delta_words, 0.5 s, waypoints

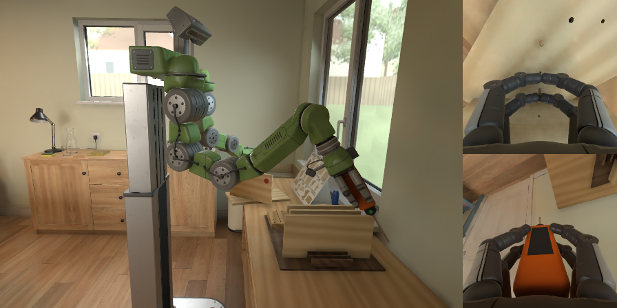R 350 256 673, 54 82 -20, 35 0 94, 28, tips 18 -21 144, 18 23 145, -18 27 146, -18 -24 145. L 158 598 1634, -6 99 -11, 85 -1 -52, 0, tips 19 8 130, 18 -5 130, -18 -8 131, -18 8 131. Base. Camera 1362, 0 20 98, 100 -1 0

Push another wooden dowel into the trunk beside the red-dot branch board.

R up 1 tipaway 0 close 15t499535480i504451467m504448469r504549470 L down 3 near 1t500499499i500503499m500505497r500495498 B500500500
